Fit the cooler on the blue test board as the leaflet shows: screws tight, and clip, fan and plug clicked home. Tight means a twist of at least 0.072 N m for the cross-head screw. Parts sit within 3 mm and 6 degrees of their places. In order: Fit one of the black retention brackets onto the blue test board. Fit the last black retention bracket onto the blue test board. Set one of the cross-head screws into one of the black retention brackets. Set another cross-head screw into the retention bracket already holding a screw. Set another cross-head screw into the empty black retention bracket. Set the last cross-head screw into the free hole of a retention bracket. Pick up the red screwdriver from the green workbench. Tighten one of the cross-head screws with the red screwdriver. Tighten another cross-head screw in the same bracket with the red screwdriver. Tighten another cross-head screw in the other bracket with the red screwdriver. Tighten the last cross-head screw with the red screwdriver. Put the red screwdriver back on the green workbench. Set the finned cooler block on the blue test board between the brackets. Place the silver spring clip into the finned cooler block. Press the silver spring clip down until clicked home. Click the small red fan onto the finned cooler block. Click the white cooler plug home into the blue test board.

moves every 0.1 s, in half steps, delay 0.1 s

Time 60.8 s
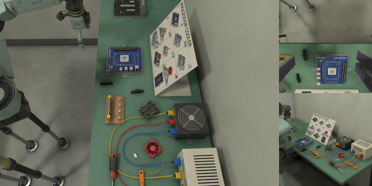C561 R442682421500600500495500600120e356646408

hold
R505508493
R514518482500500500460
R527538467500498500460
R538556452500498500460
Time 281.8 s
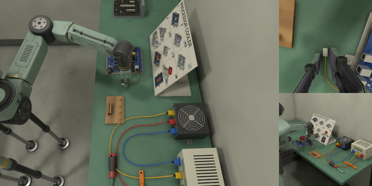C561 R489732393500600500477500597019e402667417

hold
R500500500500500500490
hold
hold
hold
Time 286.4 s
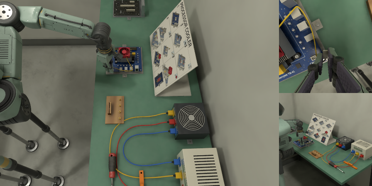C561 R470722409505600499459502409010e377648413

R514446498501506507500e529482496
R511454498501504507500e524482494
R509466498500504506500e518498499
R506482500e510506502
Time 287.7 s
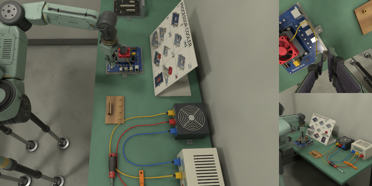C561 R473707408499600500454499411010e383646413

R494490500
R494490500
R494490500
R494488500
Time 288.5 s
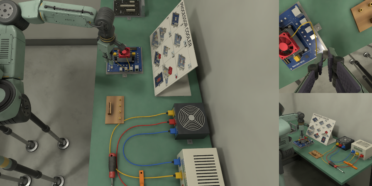C561 R471703408499600500454499411010e381645412

R499500499500504500500
R492502491500520500500
R484504482500542500500
R473506470500568500500e474516505
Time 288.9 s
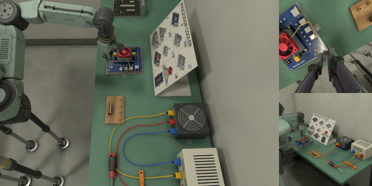C561 R470703407499600500449499414010e380645412

R466508463500586500500e470522506
R466510460500594500500e470530509
R472514461499594501500e480536510
R476522459499596501500e487540512
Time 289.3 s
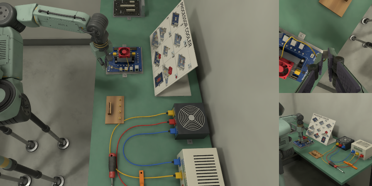C561 R464705401500600501411500454010e375650414

R479528459499596501500e492544512
R486532461499596501500e498544513
R492536467499592501500e505546512
R500548479500574500500e507542510
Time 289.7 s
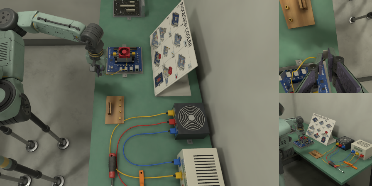C561 R460710392500600501402500522010e373659416

R506558492500550500500
R512568508500526500500
R519568521
R516558521
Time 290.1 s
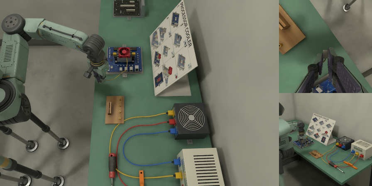C561 R461721390500600501418499558010e375667418

R509540513
R503528506
R501520501500500500510
R500512500500500500507
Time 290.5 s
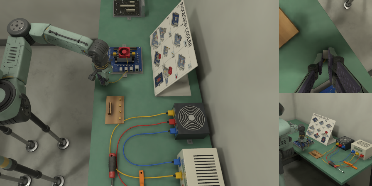C561 R463731393500600501419499558010e376673419

hold
hold
hold
hold
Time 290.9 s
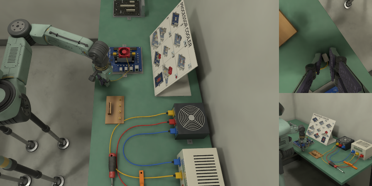C561 R463733393500600501419499558017e376674419

hold
R503500503500468500500e500492500
R504500504500436500500
R504500504500430500500
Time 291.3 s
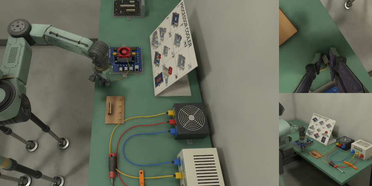C561 R463733393500600501414500551017e376673419

R504500504500442500491e500492500
R503500503500468500500
R500500500500486500500
hold
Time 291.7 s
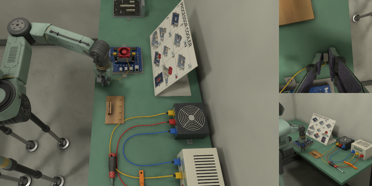C561 R464733394500600500401499514012e377672419

hold
hold
hold
hold
R510484508500510500500
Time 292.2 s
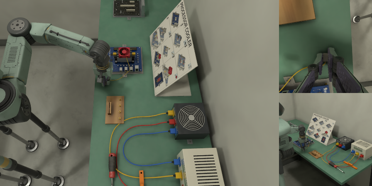C561 R464733394500600500401500512009e377672419

R521466514500520500500
R529442520500532500500
R532428520500538500500e526468498
R529416520500542500500e529462496
